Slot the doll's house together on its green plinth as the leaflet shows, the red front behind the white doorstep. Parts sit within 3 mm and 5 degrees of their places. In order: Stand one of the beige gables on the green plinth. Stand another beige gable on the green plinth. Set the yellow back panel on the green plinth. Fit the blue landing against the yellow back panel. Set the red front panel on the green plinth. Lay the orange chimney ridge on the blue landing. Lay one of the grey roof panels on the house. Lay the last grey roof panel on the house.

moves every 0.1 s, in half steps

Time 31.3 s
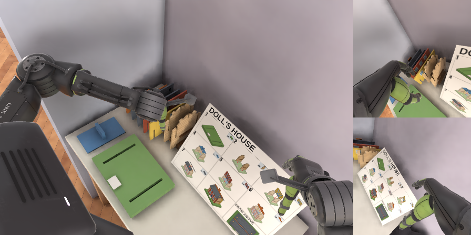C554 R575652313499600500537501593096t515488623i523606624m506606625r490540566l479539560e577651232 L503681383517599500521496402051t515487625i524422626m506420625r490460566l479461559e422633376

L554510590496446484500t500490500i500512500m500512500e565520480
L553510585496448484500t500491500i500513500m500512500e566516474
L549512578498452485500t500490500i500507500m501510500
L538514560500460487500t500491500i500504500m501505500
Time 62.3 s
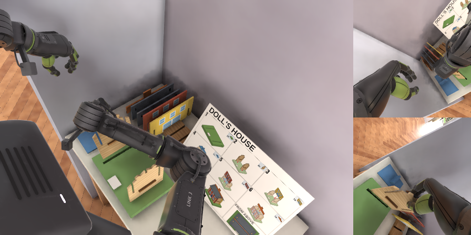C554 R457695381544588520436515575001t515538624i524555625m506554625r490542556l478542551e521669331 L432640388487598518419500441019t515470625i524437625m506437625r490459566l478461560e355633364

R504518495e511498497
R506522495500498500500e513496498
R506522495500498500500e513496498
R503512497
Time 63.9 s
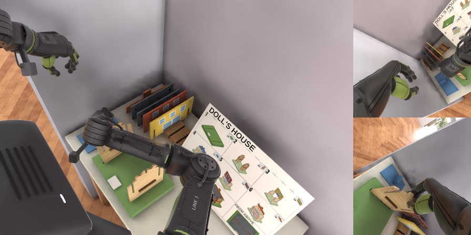C554 R459702379540588526434508575001t515538624i524555625m506554625r490542556l478542551e528671328 L433640388487598518419500441019t515470625i524437625m506437625r490459566l478461560e355633364

hold
Rt501512496m500493496r499501500
hold
hold
hold
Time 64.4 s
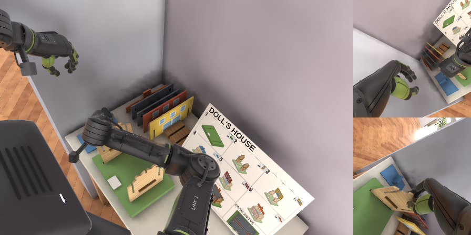C554 R459702379540588526434508575001t516538624i524555625m507554625r489543556l478542551e528671328 L432640388487598518420500441019t515470625i524437625m506437625r490459566l478461560e355633364

R503496490503500503500
R505496485507500504500
R506498481509500505500
R505498483506500506500
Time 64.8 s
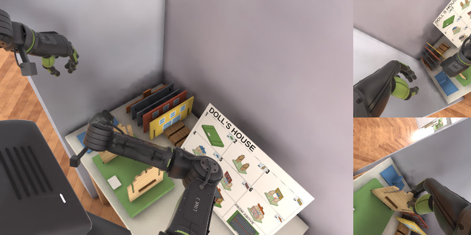C554 R459702377537588529434503575001t516538624i524555625m507554625r489543556l478542551e530673326 L432640388487598518419500441019t515470625i524437625m506437625r490459566l478461560e355633364

R507500492502500507500
R510502501498500506500
R511504505496500507500
R511504505496500507500
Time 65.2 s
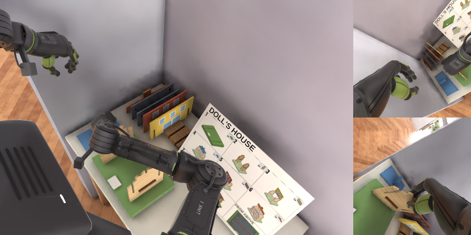C554 R461703377533590529434500575001t516538624i524555625m507554625r489543556l478542551e533674324 L432640388487598518419500441019t515470625i524437625m506437625r490459566l478461560e355633364

R508504502
R504506499
R502508499
R502506499
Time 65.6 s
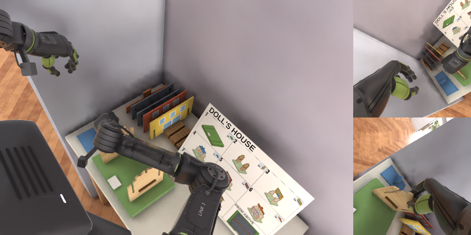C554 R462705378531591528434500575001t516538624i524555625m507554625r489543556l478542551e534675323 L432640388487598518419500441019t515470625i524437625m506437625r490459566l478461560e355633364

R501504498
hold
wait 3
R501498496t501506498i499497499m499496498
Rt501500500i500499500m500499500
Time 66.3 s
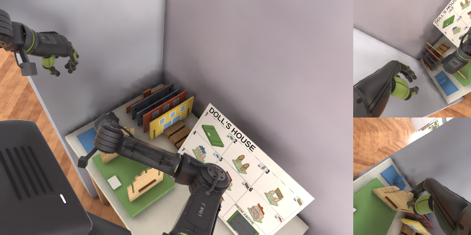C554 R462705378531591528434500575001t515538624i523555625m507554625r489543556l478542551e534676323 L432640388487598518419500441019t515470625i524437625m506437625r490459566l478461560e355633364

Rt500498500i500502500m500502500
R501498498t500496500i500504500m501505500
Rt500494500i500508500m500509500r500499502l500499501
Rr500500504l501497503
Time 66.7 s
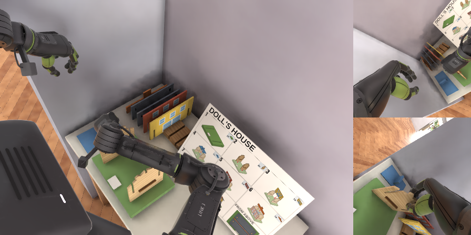C554 R462706378531591528434500575014t515532625i523561625m507561625r490542557l478541551e534676323 L432640388487598518420500441019t515470625i524437625m506437625r490459566l478461560e355633364

Rt500497500r500499503l500499504
Rm499501500r500498506l500499503
Rl500501504
Rr500499505l501499504
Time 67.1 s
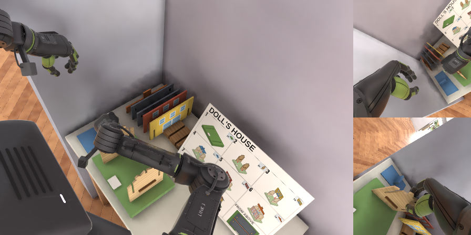C554 R462705378531591528434500575018t515530624i524563625m506563625r490540564l478540556e534676323 L432640388487598518419500441019t515470625i524437625m506437625r490459566l478461560e355633364

Rl501499504
R501492496 L502506499502500501500t500504500i500496500m500495500
R501468496 L507544504505500504500
R502444499 L510586509508500507500
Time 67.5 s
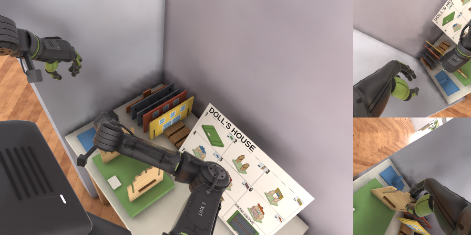C554 R462701378531591528434500575018t515530624i524563625m506563625r490540566l479539559e534675324 L433647390485597520420500441026t515473625i524433625m506432625r490459566l478461560e354635363

R511444505 L510604514510500507500
R524456516502502501500 L512606514510500507500e486534491
R553478533506502502500e537482488 L515608513510500507500
R574500546510502503500 L515606513510500507500
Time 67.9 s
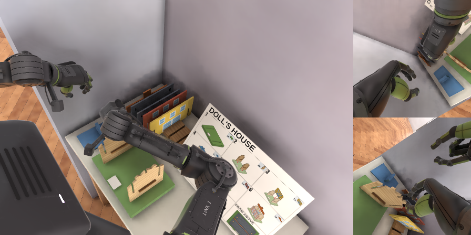C554 R470694384531590530435497576018t515530624i524563625m506563625r490540566l479539559e538670324 L435671394480594527420500440027t515474625i524433625m506432625r490459566l478461560e352643362

R585512555511502504500 L515606513510500507500
R587518558510502503500 L513608512510500507500
R588518560511502504500 L510608514510500507500
R589520559511502504500 L510606514510500507500
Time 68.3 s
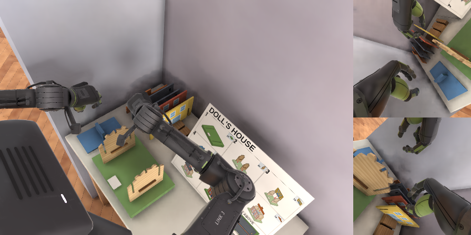C554 R489698397529588537436489576018t515530624i524563625m506563625r490540566l479539559e549671316 L438695398474591533420500440027t515474625i524433625m506432625r490459566l478461560e354653362

R589520559511502504500 L511604512510500507500
R587518558511502504500 L511598512510500507500
R578520551511502504500 L510582509509500505500
R568522544510502501500 L506568506507500504500
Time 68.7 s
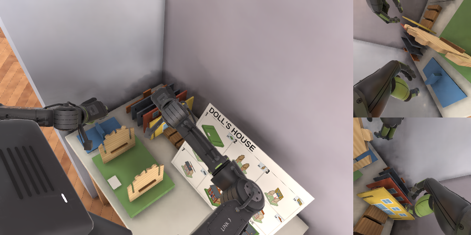C554 R507703410528586543438482576018t515530624i524563625m506563625r490540566l479539559e554672311 L440716401470587539420500440027t515474625i524433625m506432625r490459566l478461560e358664362

R542528526e504504493 L501548502
R520530510504500501500e501506496 L501532498
R506518502 L501516498
R502506499 L501504498
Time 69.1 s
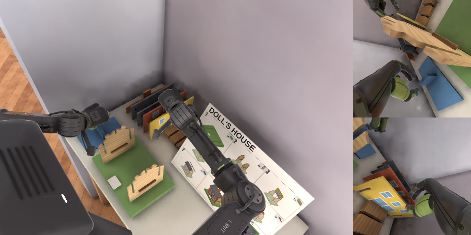C554 R511708413527585545438480576018t515530624i524563625m506563625r490540566l479539559e555673310 L441722402470587540420500440027t515474625i524433625m506432625r490459566l478461560e359668362

hold
hold
R499498498
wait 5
R499496498 L500496500
hold
hold
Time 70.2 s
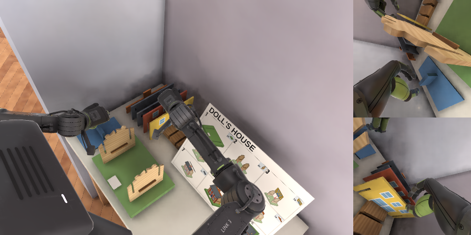C554 R511708413527585545438480576018t515530624i524563625m506563625r490540566l479539559e554673310 L440722402470587540420500440027t515474625i524433625m506432625r490459566l478461560e359667362

hold
R502526499
R502550501t500505500i500495500m500496500
R501544498
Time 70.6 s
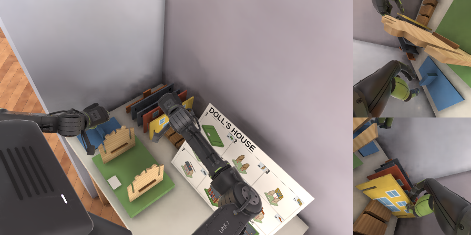C554 R511715413527585545438480576013t515533625i524561626m506561625r490540566l479539559e553676309 L440722402470587540420500440027t515474625i524433625m506432625r490459566l478461560e359667362

R501520498t500505500i500495500m500496500
R501506498t500505500i500495500m500496500
Rt500505500i500495500m500496500
Rt499505500i500494500m500496500
